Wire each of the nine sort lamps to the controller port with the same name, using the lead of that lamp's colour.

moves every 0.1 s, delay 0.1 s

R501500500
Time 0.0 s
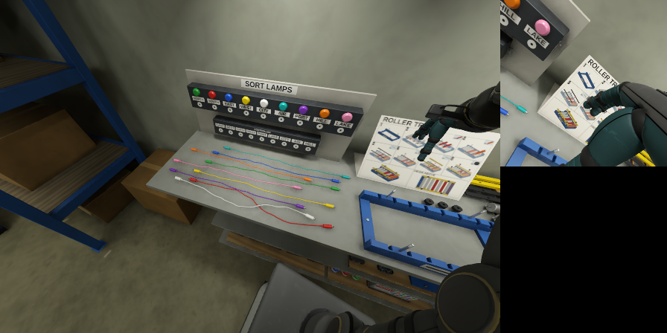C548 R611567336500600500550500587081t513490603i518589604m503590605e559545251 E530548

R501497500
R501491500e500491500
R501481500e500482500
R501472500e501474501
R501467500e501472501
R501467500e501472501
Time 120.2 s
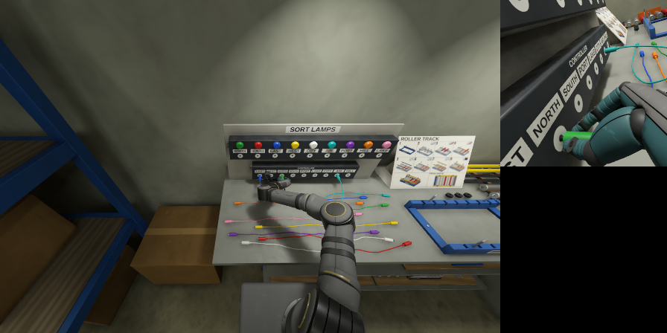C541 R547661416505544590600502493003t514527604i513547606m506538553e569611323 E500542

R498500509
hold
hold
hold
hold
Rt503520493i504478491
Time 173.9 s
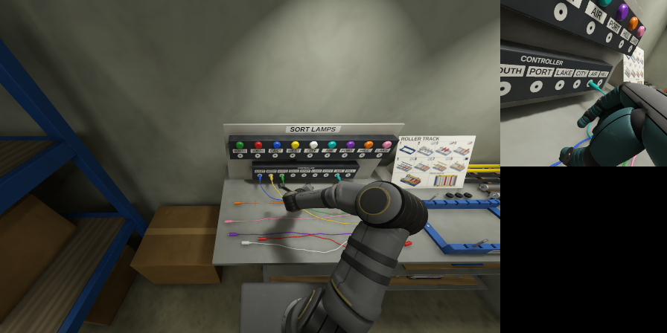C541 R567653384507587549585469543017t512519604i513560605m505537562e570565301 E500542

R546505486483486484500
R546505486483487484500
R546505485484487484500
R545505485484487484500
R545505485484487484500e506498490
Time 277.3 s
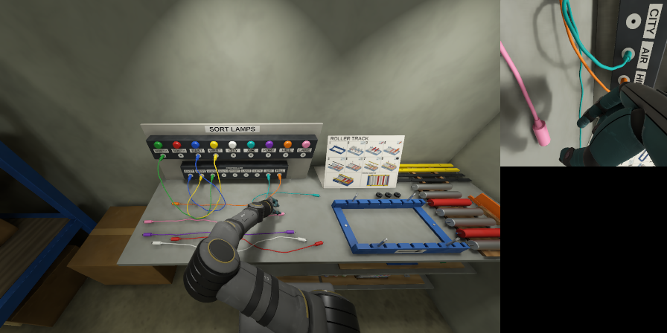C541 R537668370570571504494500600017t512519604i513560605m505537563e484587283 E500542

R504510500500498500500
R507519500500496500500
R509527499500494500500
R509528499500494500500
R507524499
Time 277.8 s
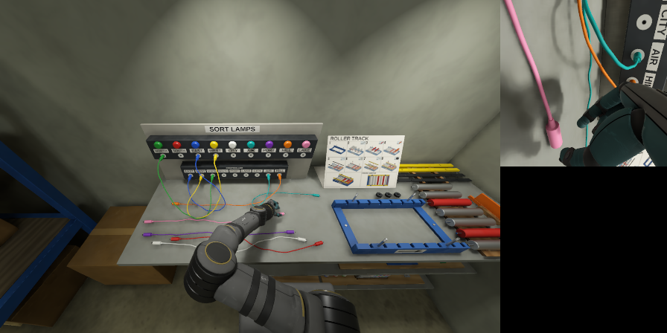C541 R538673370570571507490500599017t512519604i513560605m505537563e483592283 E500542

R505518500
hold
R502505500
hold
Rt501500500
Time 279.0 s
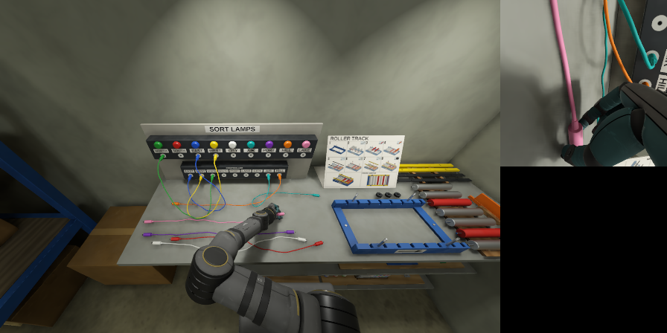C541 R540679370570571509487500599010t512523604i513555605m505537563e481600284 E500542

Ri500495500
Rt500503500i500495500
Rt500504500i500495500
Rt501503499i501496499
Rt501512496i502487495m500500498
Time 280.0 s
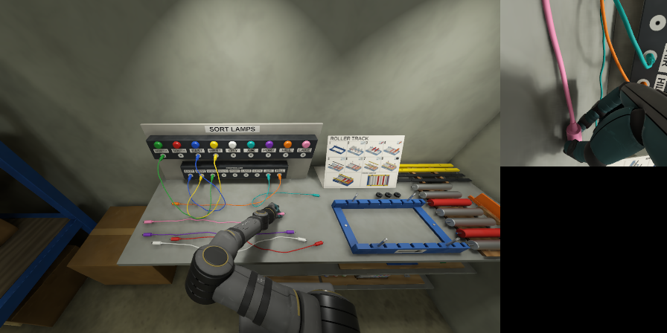C541 R540677370570571509487500599003t512527604i514549605m505537559e481599284 E500542

R497459503500493500500i501490496
R494457505500487500500m500500497
R491458508500483500500
R490460510500479500500
R488463512500476500500m500500498
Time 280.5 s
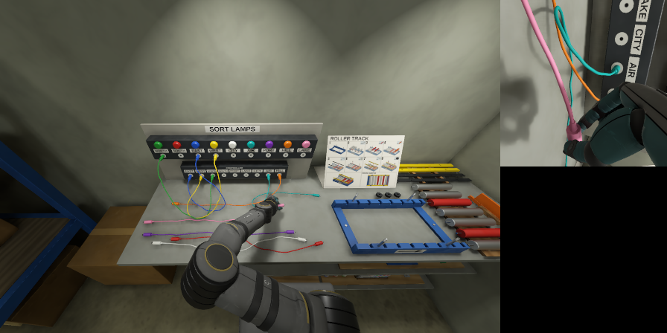C541 R537661372568571519473500596004t512527604i514549605m506537555e484586280 E500542

R486466513500475500500e510479495
R484470514500474500500
R480475516500474500500t502511496m500501499
R478481517500474500500
R475487518500475500500
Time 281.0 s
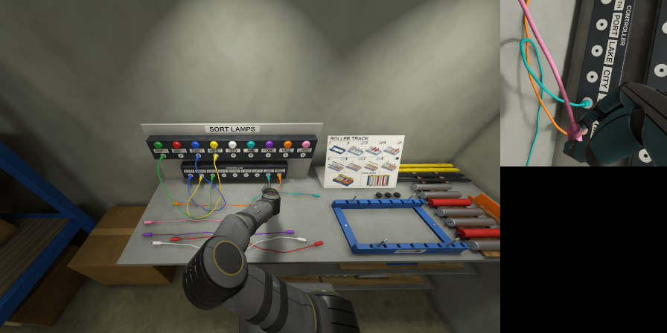C541 R530649379558571541442500581004t513527604i514549605m506538553e488577278 E500542

R472492519500475500500
R471496519500475500500
R470499519500474500500e503506519
R470503518500474500500
R471506518500474501500
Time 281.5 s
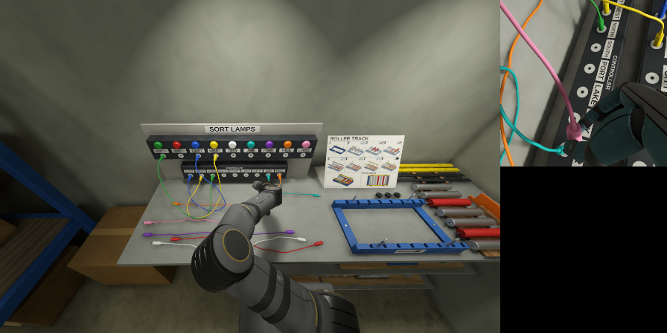C541 R518647386540571558417501556004t513527604i514549605m506538553e491576283 E500542

R471509517500474501500
R472512518500474501500
R472515518500474500500t502513496i502487495
R473517520500475500500t502512497i502489496e507522531
R476517522500477500500t501511497i501490497e509525532
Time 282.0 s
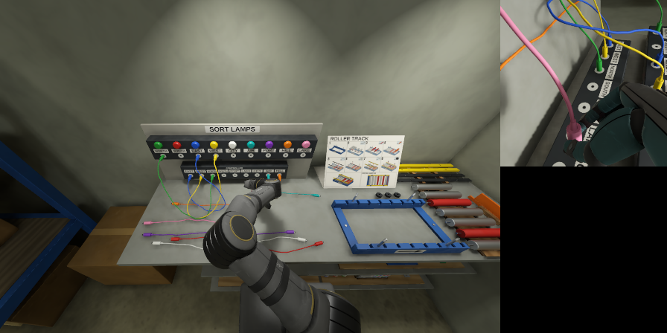C541 R505651394517571569403501524004t513527604i514549605m506538553e492581293 E500542

R480517525500480501500t501513496i501487495e511526532
R485517529500485501500t502516494i502484493e514526532
R490516532500489501500t502518493i503482492e516526531
R494513531t503521492i504480491
R498509527t503523490i505478489
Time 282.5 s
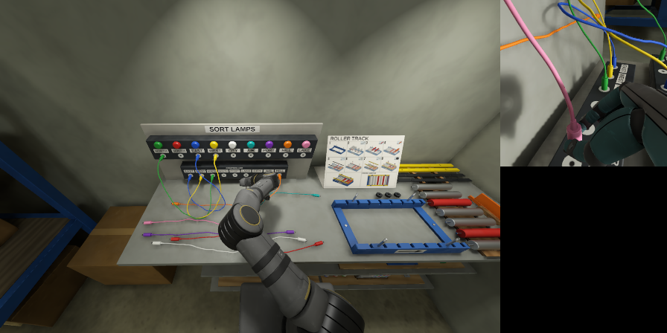C541 R497658405501571571400500500004t513527604i513549605m506538553e497591306 E500542

R500506518t503524489i505477488
Rt502521491i504480490
Rt501513496i502487495m500500499
Rt501509497i502490496
hold
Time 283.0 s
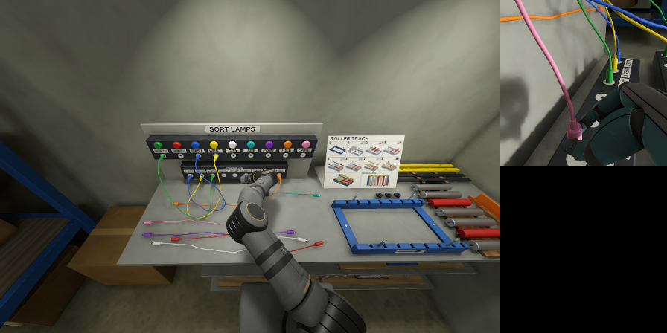C541 R497660411499571571400500499004t513527604i513549605m506538553e501595311 E500542

Rt501510497
R501499501499500500500
R501498504498500500500
R501497506497500500500
R501498507
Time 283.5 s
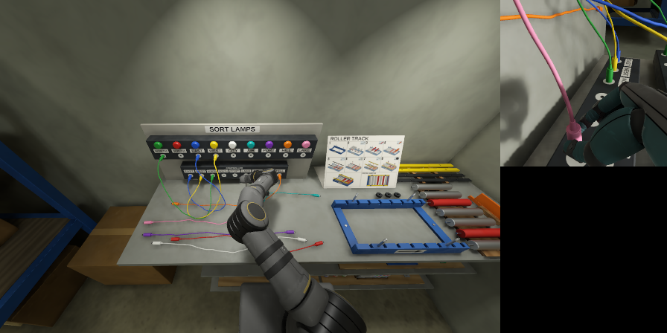C541 R497660411499572570400500499004t513527604i514549605m506538552e501596312 E500542

R500498507
R501499506
R501499506
R501499505
hold
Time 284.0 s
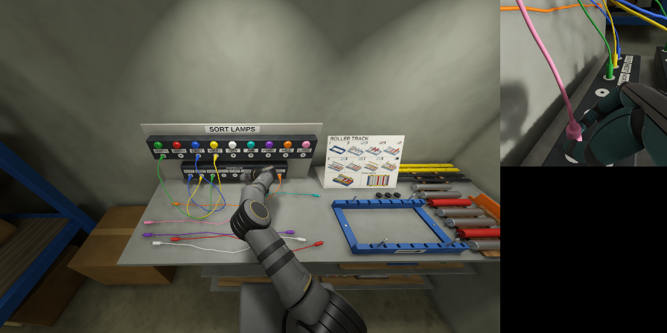C541 R497660414499573569400500499004t514527604i514549605m506538552e503597314 E500542

R502499503t501514495i502488496
Rt501517494i502486495
Rt500519493i502483493
Rt501520492i503480491
Rt501522490i504477489
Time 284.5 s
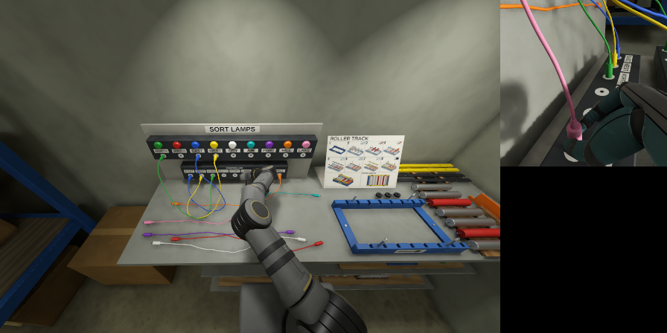C541 R497659414499573568400500499003t514528604i513549605m506538552e503597314 E500542

Rt502524490
R502500502t502527487i506473485
R501501502502500500500t502530485i505470482
R501501503503500500500t503531484i506468481
R502501505503500500500
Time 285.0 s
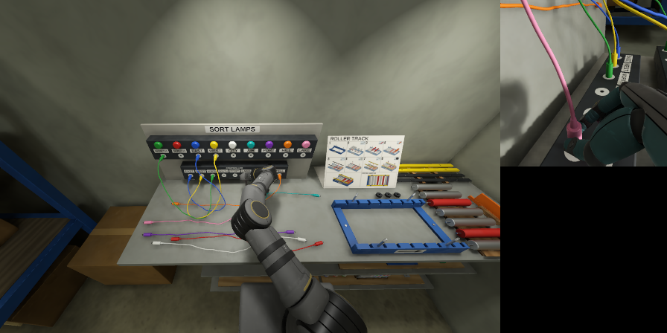C541 R497660414499572569400500499003t514528604i514549605m506538552e503597314 E500542

R504500507
R505500509
R505500510
R505500509
hold
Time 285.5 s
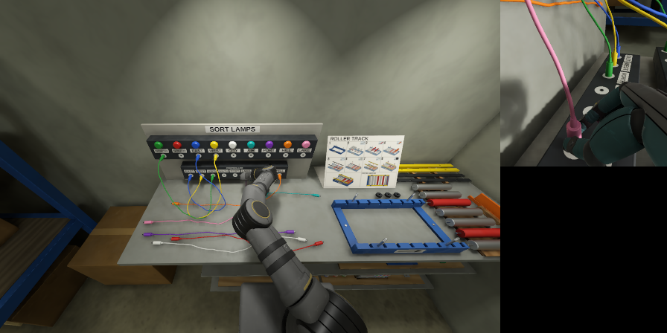C541 R497659416498571570400500498002t515529604i514549605m506538552e504598316 E500542

hold
hold
R504500506t501524489i505475487
R503500504t500509497i501491497
R502500502t500499500i500501500
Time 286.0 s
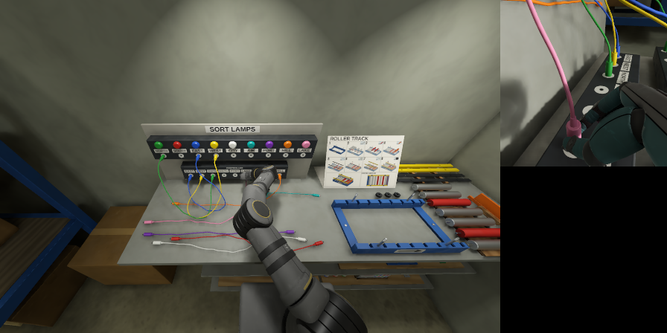C541 R497659416498571570400500498003t516528604i513550605m506538552e504598316 E500542

R501500501
R500500500t499498500i500500499
Rt499497500i500501500
Rt499495500i500504500m500500501
Rt498495500i500505500m500499505
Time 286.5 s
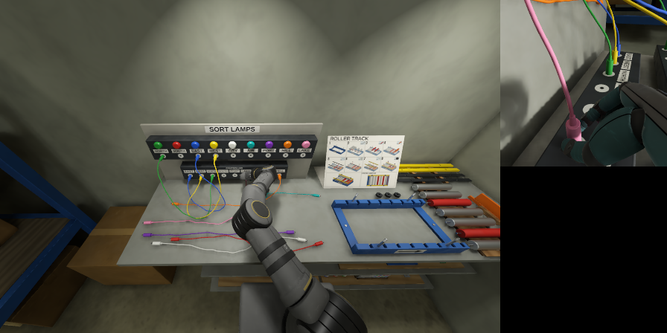C541 R497659416499571571400500499009t516525604i513553605m506538552e504597314 E500542

Rt498497501m500500506
Rt498499501m500500505
Rm500500505
Rt499500500
R501499499i499500500m500499503
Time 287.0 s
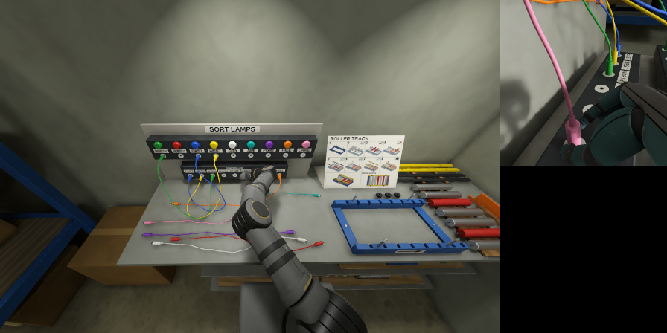C541 R497659416499571571400500499013t513522605i513557605m506537561e504597314 E500542

Rm500500502
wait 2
R500500496
R500500491
R500501487
R500501484
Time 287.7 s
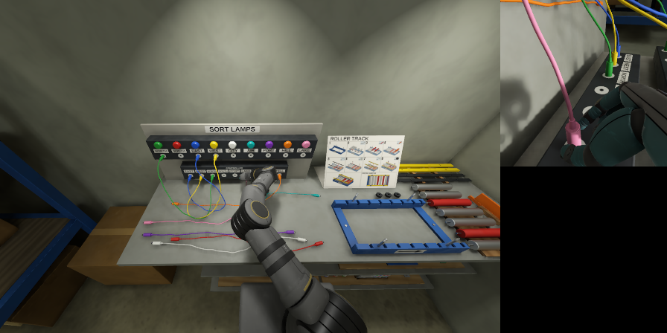C541 R497659414499571571400500499013t513521604i512558605m506537562e502596313 E500542

R500502484
R500501486e491497491
R500501490
hold
hold
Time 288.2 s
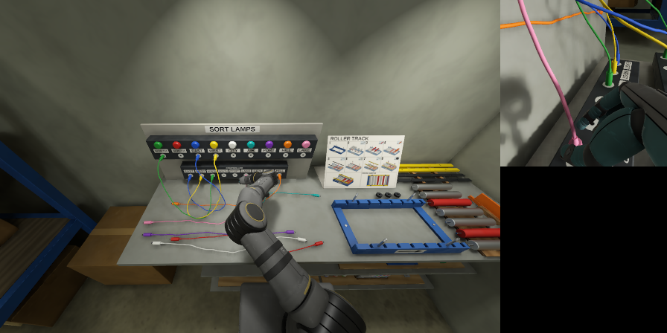C541 R496660409499571571400500499013t513521604i512558605m506537562e500594310 E500542

hold
R501499500
hold
R502499501t499505500i500496500
R503498502
Ri501496500
Rt500504500i500496500
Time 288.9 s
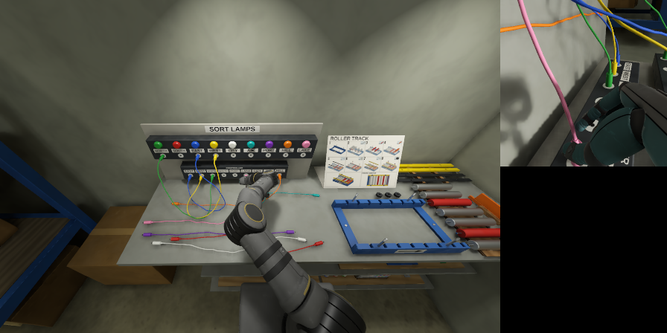C541 R497660409499571571400500499008t512525604i513555605m506537562e499594310 E500542

Rt500504500i500496500
Rt500504500i500496500
Rt500504500i500495500
Rt501504499i501496499
Rt501508497i501492497m500500498
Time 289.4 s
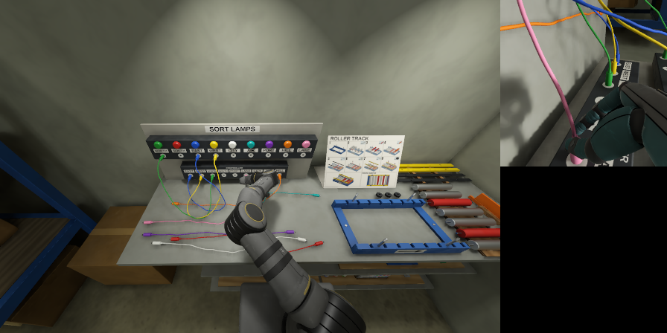C541 R497660409499571571400500499000t513530605i513549605m506537562e500594310 E500542

R501500501t501512496i502489496m500500497
R502500502
R502500504m500500497
R502499505
R502499507m500500497
R502499508
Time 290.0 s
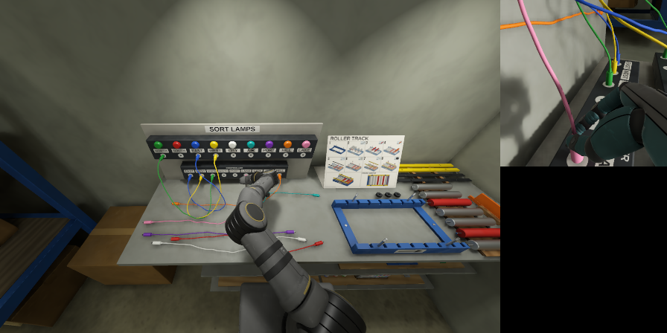C541 R497660409499571570400500499000t514533604i514547605m506537558e500595311 E500542

hold
Rm500500498
hold
hold
R503500507t500514495i502487495m500500498
R503500509t500514494i502486494
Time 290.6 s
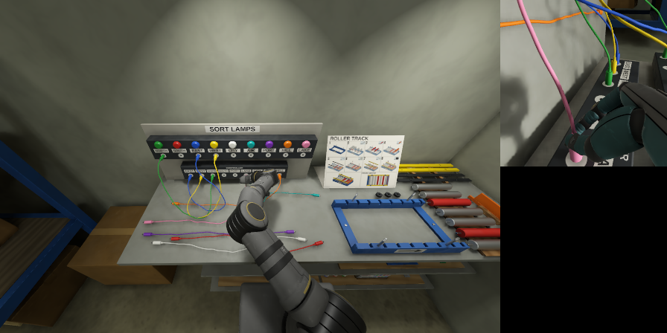C541 R497659410499571570400500498000t515533604i514547605m506537555e501595312 E500542

R503500511m500501498
R503500512t499514494
R504500513
R504501513
R504500511
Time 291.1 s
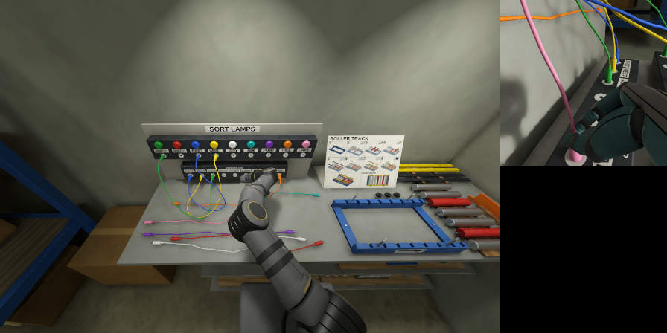C541 R497659412498571570400500498000t516533604i515547605m506538553e502596313 E500542

hold
R502501507
R501501504
R500501501
R500501500
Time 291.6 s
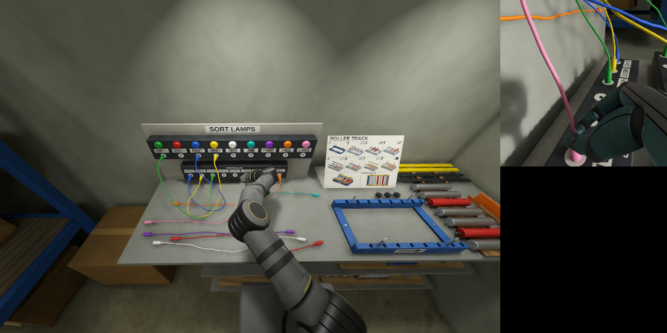C541 R497659412499571570400500498000t516533604i515547605m506538553e502596313 E500542

R500500500
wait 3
R501499501t500514495
R501498500t499508497i501492497m500500502
R501492493t498496500i499504500m500499505
R501486485t498487501i499512501m500497507
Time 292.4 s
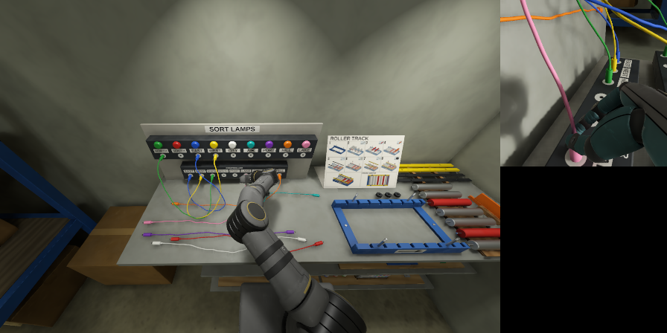C541 R497659411499571571400500499000t515533604i514547605m506538553e501595311 E500542

R502478476t499486501i499513501m499499507
R503475470500501500500i499509500e486476475
R506478468500504500500t500495500m500501503
R509484467500509500500t500499500
R515493468500515500500m500500501
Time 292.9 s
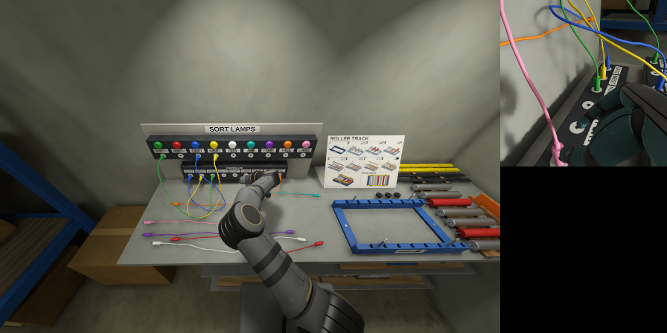C541 R498652402500571571400500500017t513519605i513559605m505537561e497587304 E500542

R519500468500520500500
R523506469499523500500
R525509470499525500500e486491467
R526511470499526500500
R526511471500526500500
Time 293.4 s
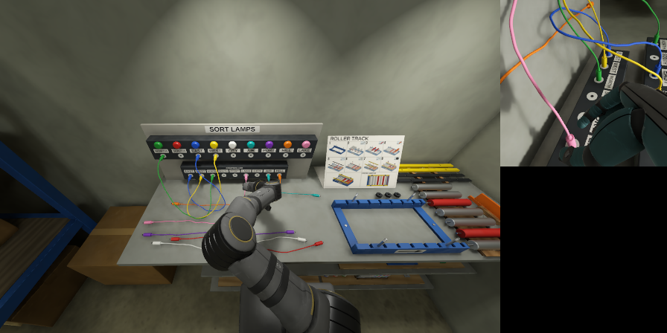C541 R505652389518571569403500525017t513519605i513560605m505537562e492580291 E500542

R526511471500527500500
R526512471500527500500
R526512471500527500500
R526511471500526500500e489507471
R527511471500526499500e489509472
